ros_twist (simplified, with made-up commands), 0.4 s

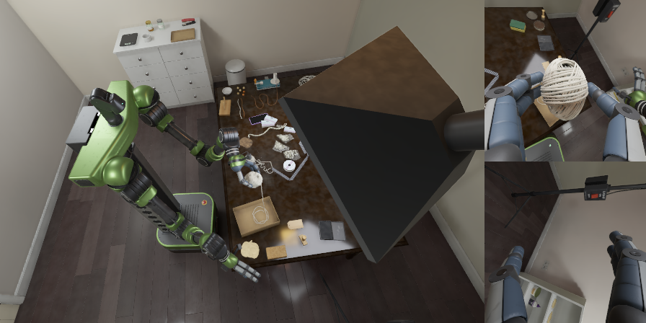R 583 -567 264, 76 -51 -41, 38 -17 91, 126, tips 0 -75 146, 12 74 147, -12 74 147. L 616 -179 450, 58 -42 -70, -38 -90 22, 60, tips 0 39 146, 12 -40 147, -12 -38 146. Camera 644 -726 1443, -7 55 -83, 100 0 -8

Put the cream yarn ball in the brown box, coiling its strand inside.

right_twist: {linear: {x: 0.000, y: 0.000, z: 0.000}, angular: {x: 0.00, y: 0.00, z: 0.00}}
right_gripper: {position: 0.126}
right_thumb: {thumb_x: 0.000, thumb_y: 0.000, thumb_z: 0.000}
right_index: {index_x: 0.000, index_y: 0.000, index_z: 0.000}
right_middle: {middle_x: 0.000, middle_y: 0.000, middle_z: 0.000}
left_twist: {linear: {x: -0.081, y: -0.064, z: -0.129}, angular: {x: 0.16, y: 0.20, z: 0.00}}
left_gripper: {position: 0.046}
left_thumb: {thumb_x: 0.000, thumb_y: 0.000, thumb_z: 0.000}
left_index: {index_x: 0.000, index_y: 0.000, index_z: 0.000}
left_middle: {middle_x: 0.000, middle_y: 0.000, middle_z: 0.000}
